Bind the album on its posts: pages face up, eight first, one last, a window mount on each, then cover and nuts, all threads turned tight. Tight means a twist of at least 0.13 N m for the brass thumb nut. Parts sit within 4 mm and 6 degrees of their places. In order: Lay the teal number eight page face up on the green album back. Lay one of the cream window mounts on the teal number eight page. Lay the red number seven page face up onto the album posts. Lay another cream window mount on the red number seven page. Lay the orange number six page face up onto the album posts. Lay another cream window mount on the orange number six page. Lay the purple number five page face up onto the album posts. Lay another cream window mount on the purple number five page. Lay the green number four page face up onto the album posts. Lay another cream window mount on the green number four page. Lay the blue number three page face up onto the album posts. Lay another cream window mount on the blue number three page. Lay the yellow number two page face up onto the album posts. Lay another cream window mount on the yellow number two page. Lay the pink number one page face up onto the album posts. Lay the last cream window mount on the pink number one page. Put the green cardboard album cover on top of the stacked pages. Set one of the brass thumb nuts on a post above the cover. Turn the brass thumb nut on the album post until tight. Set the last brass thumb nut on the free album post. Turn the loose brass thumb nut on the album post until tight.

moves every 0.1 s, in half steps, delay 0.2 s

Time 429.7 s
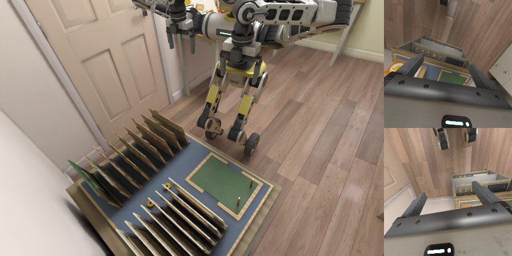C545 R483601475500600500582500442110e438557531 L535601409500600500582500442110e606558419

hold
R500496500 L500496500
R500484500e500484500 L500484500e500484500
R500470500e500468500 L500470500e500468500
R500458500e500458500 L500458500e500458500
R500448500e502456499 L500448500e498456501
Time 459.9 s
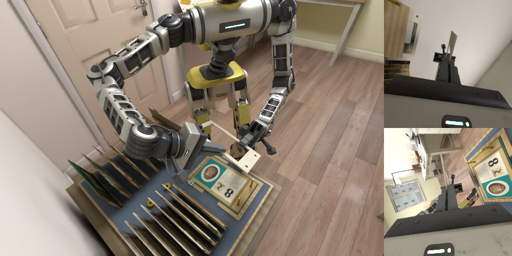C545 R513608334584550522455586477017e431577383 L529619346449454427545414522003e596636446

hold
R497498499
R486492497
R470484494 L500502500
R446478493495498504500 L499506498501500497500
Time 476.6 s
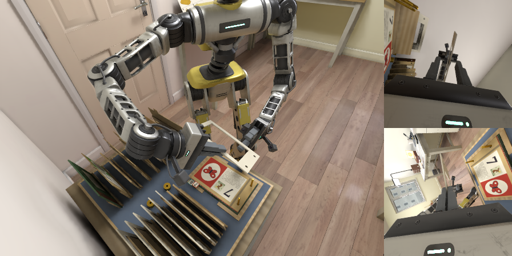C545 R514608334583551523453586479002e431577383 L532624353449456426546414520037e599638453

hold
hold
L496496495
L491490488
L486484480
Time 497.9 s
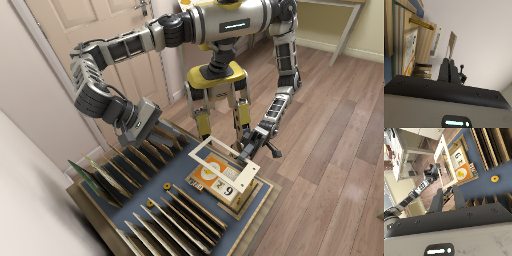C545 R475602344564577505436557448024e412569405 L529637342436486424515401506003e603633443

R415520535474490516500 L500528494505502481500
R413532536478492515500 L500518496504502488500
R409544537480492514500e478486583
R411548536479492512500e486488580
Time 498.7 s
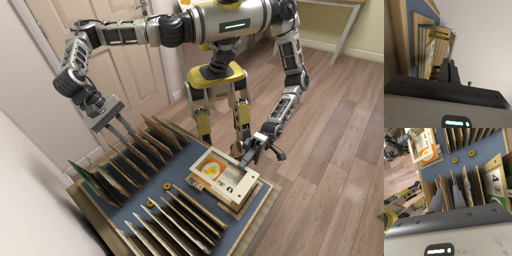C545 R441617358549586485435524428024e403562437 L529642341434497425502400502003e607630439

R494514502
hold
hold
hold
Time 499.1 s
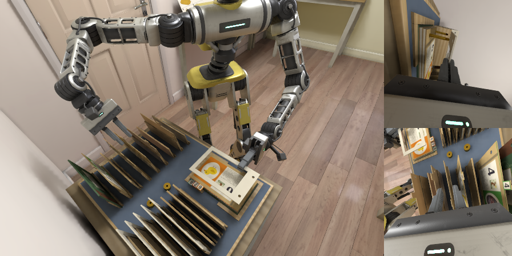C545 R438620359547586483435521427024e403561439 L529642341434497425502400502003e607630439

R504506499
R509516496 L499502498
R518530495 L501508497
R523542493498500501500 L501510497499500498500
R524544491 L502512499501500497500
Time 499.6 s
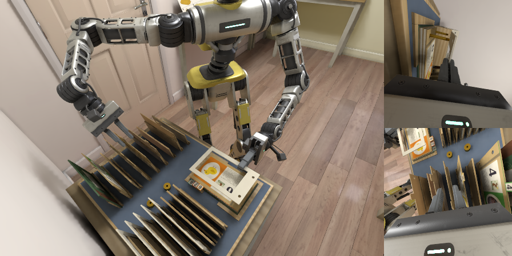C545 R440624359547586483435521427024e403562438 L529643341434497425502400502003e607630439

R522540491 L500512500503500497500
R517530494 L500512500
R509518496 L500508500502500499500
L498504501502500499500
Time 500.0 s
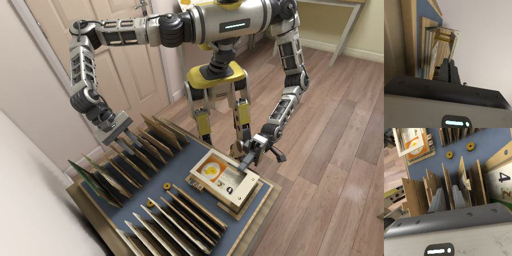C545 R445633357547586483435521427024e403562433 L529646341434499425500400501003e607630439

R500502500
hold
R500500500500500500476
hold
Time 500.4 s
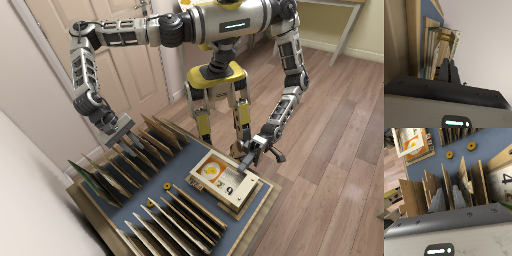C545 R445633357547586483435521427024e403563433 L529646341434500425500400500003e607630439

hold
hold
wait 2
R501490497 L502508499503500497500
R503478492 L502516499505500496510
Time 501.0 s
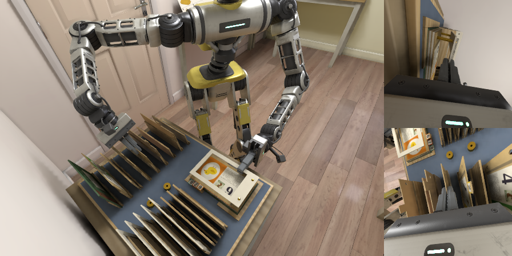C545 R445633357547586483435521427002e403563433 L529646341434500425500400500003e607630439

R506460483 L500520500507500495508
R511442474 L500518500506500493500
R514424469 L500510500
R517412466
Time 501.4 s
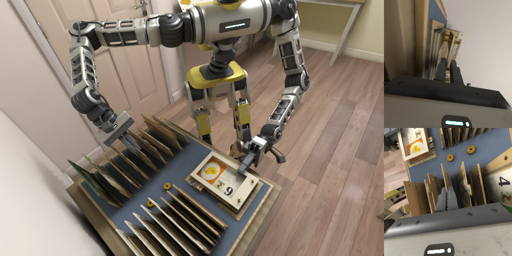C545 R447625353547586483435521427002e403563432 L529650341434506425496400496011e607630438

R518408463
R517408461
R518414463501500497500
R524422467503500497500 L501500502
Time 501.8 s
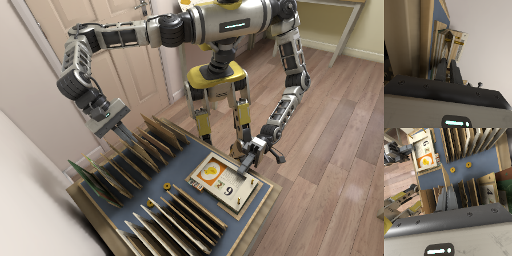C545 R450608347547587483435521427002e405564424 L529650341434507425495400495011e607630438

R535442474508502493500 L502500510
R549468481512502487500 L505500519
R560494490517502483500 L508494531
R569514497522504479500 L511484539
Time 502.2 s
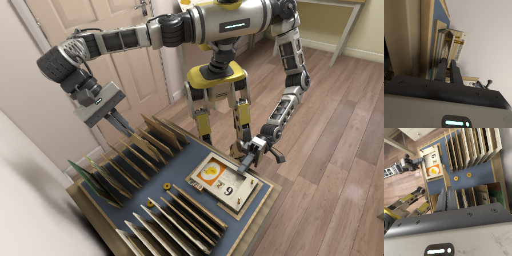C545 R456593340551585486436527428002e408566413 L529650342434507425495400495011e608630440

R575524499523506476500 L512462536
R577526500522506474500 L511442528497500503526
R577526500525504475500e514508469 L503440518491502510500
R577526500525504475500 L495448515485506517500
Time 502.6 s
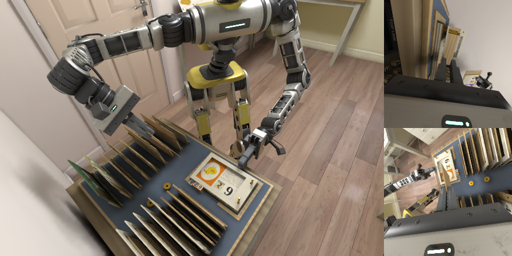C545 R471596339564577497440548436002e411568406 L532644350434506425495400496011e614631447

R578524498525504475500 L487454511478508521500
R577526500525504475500 L485460512475508525500
R577524498524506474500 L483464513475506525500e478510500
R575524499522506474500 L484462515475506525500e476508494
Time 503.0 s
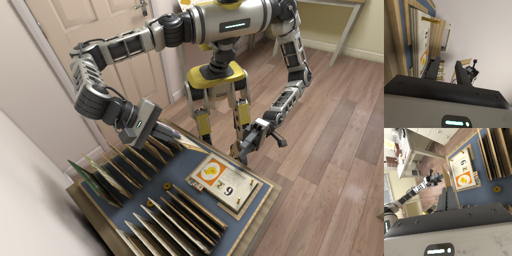C545 R488602339577563509449569449002e416571399 L530633353431488428508401508037e612632449

R566522498522504479500 L484462515475508525500e473508491
R556518500519504482500 L486466514477508524500e472506489
R539512500512504487500 L489474511483506517500
R523506500508502493500 L492482507487504511500
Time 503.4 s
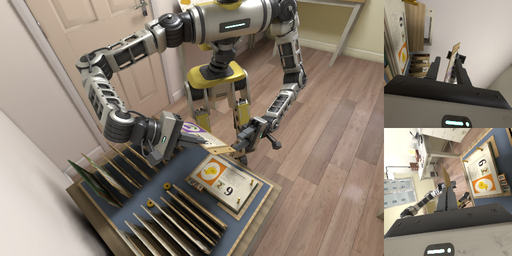C545 R504606339587547516461585464002e421577393 L527625356432463437527407525037e607634447

R510502498503500497500 L497492503494502507500
L500498500
hold
hold
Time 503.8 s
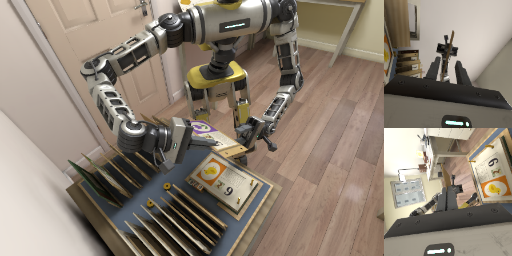C545 R508608339589542517465588469002e422578392 L526622357434453441535412531037e605634446

L494496496
L488490490
L479482480
L475478475
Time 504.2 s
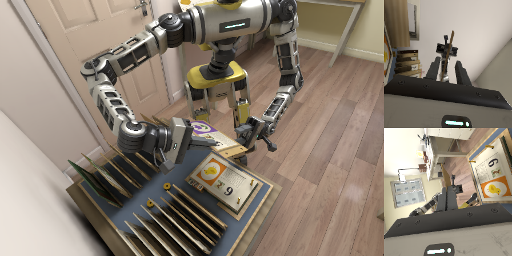C545 R508608339589542516465588469002e422578392 L524621356434453441535412531037e604634445

L479482480
L487488488
L493496494
hold
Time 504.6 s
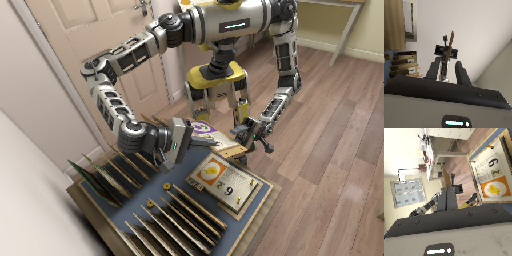C545 R508608339589542516465588469002e422578392 L520617352434453441535412531037e600633441

L500500500
L500500500500500500464
L500500500
hold
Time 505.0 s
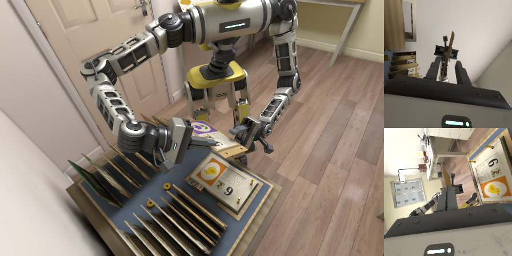C545 R508608339589542516465588469002e422578392 L520617352434453441535412531012e600633441

hold
R501500502500500500513
hold
hold
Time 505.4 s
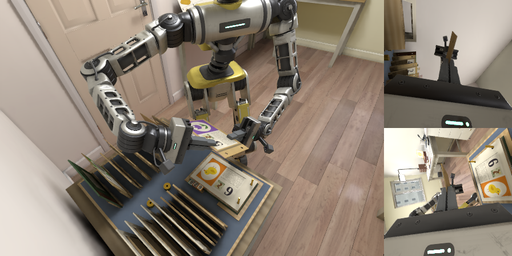C545 R508608339589542516465588469004e422578392 L520617352434453441535412531002e600633441

hold
R497500499
R489494498
R474488495
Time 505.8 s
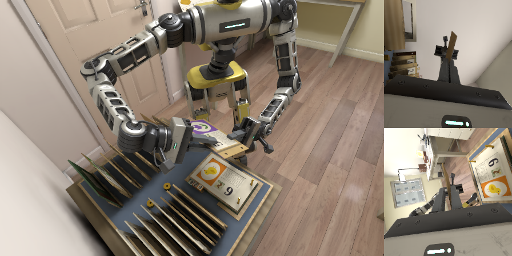C545 R508608339589542517465588469015e422578392 L520617352434453441535412531002e600633441

R456480491 L503506497501500497500
R441474486496500501500 L504514494505498496500
R440476478490500506500 L508526488511496489500
R447484473485500510500 L512536482516494485500
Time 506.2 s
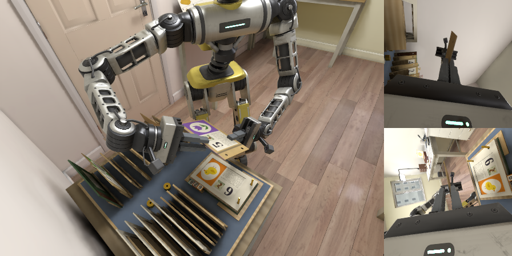C545 R499604337589542516464588468015e420576394 L520619351434455440533411530002e600633441

R457492467478500515500 L517548476518494480500
R466498462473500519500 L520558473521492477500
R470498460469500520500 L520560473523492476500
R470500460469502520500 L520560475524492478500
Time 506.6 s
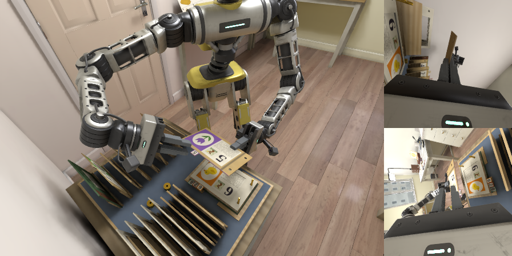C545 R489602330584553508456577455015e420574394 L524628346432473432519404519002e604632441

R468500461469502520500 L519554478522492479500
R467500459469500520500 L514544482519494482500
R466510457471500520500e500488500 L510530488513496489500
R464524456471502520500 L508520493508498493500
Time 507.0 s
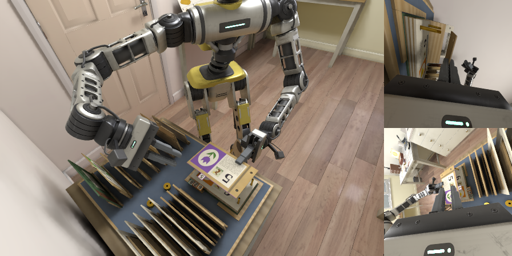C545 R482601322575566494445557439015e420572394 L528640341433495426503400503002e607630439

R459548454471502520500
R454568453473502519500
R459578454475500518500
R466574457478500515500 L500500500
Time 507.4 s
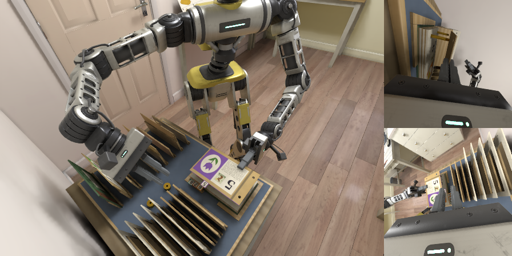C545 R474611312565573479438535430015e420572393 L529642340434500425500400500002e608630439

R482556470487502509500
R494534483493502505500
R500514494
R501504497498500501500
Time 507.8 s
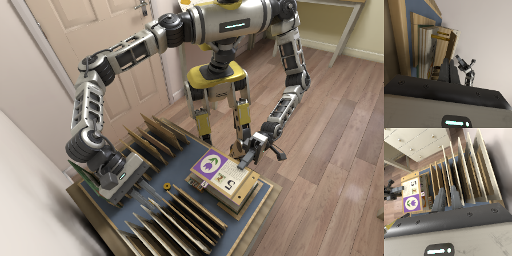C545 R469624305559575470435521427015e422576392 L529642340434500425500400500002e608630439

hold
hold
R507506497 L500502500
R514516492 L500504500
R522528490 L500508500
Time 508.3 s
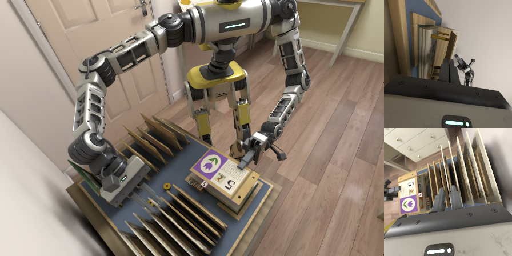C545 R470624304559575469435521427015e422576391 L529643340434500425500400500002e608630439

R525534486 L498512501
R522530490 L500514500
R514520492 L500512500498500501500
R507508497 L500508500
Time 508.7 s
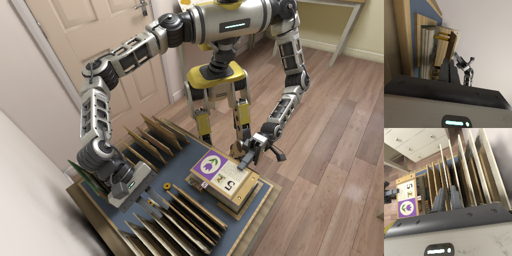C545 R474631302559575470435521427015e426579388 L529645340434500425500400500002e607630439

R502502499 L500506500
hold
hold
R500500500500500500485
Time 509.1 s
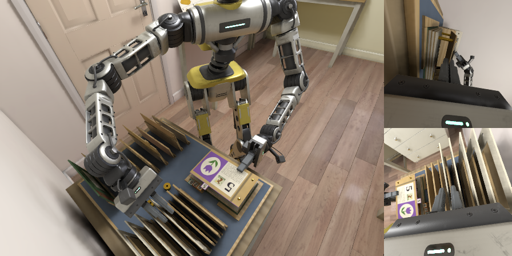C545 R475632301559575469435521427015e426579388 L529646340434499425500400501002e606630439

hold
hold
hold
hold
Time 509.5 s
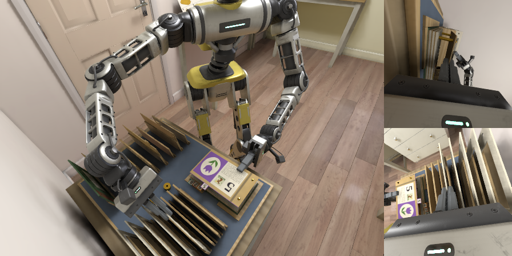C545 R475632301559575469435521427002e426579388 L529646341434499425500400501002e606630439

hold
R499490498 L500506500503500497500
R497476497 L500514500505498496510
R493454494 L500516500507500495509
R493434492 L500516500507500495500
R495420491502500499500 L502508499505500496500
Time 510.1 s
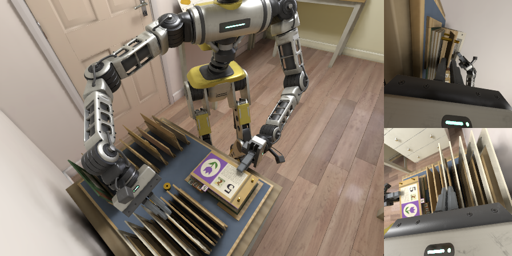C545 R474625301559575469435521427002e426578387 L528649340434504425497400497011e606630439

R499418496506500498500
R510432509511502496500
R523454521518502491500
R537476535525504488500
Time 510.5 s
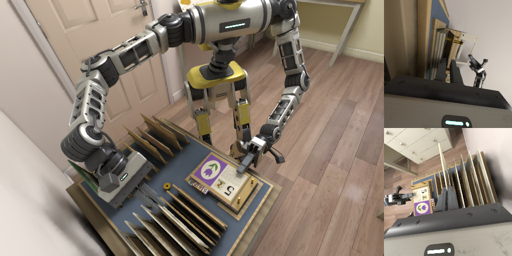C545 R475610301560575472435525428002e427572386 L529649340434506425496400495011e607630438

R550490545529504487500e498490501 L501500502
R554498550531504486500 L504500511
R554498552532504483500 L507498523
R554500552533504485500 L511492534
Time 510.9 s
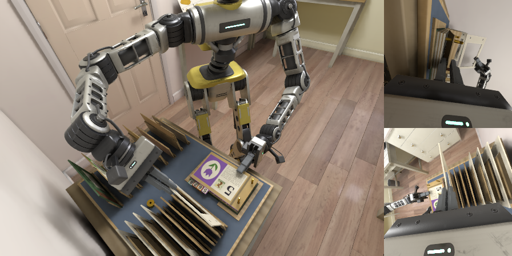C545 R486607311567573488437548439002e427571386 L529650342434506425496400495011e607630439

R554498552533506485500 L514482542
R554498552533506485500 L516460537499500503500
R552498551532504483500 L516442524498500505526
R554498550532504483500 L511442511494498513500
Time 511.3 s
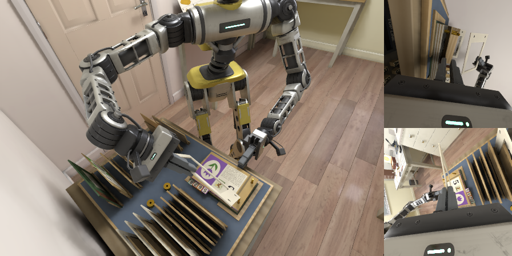C545 R496606321574567500440566454002e426572387 L532645349434505425497400496011e613631446

R554498550533504485500 L507452502490496523500
R547496544529504487500 L506462498488496530500
R540498536524504489500 L507468495487496533500
R527498526516502492500 L505470496486496535500
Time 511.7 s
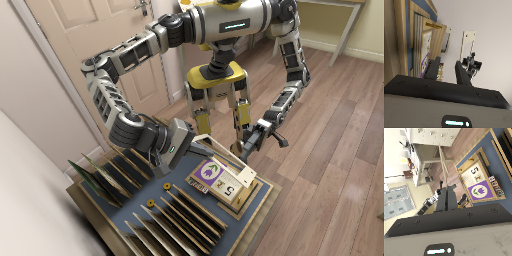C545 R507606331581557513447581473002e426575387 L534634351436491424512401502037e612633451

R517498517511500496500 L505470496486494535500e464514507
R507500508506500498500 L507470497486494535500e465510503
R503500501 L507472497487496533500e464510501
L506478498490496525500e470508499
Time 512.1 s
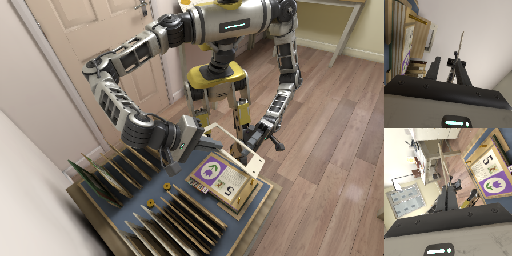C545 R512606336583552517451585481002e426575387 L535627350444467424537408513037e604636452

L504486499494496517500e478504500
L504494499497498510500e489502500
hold
L500500500
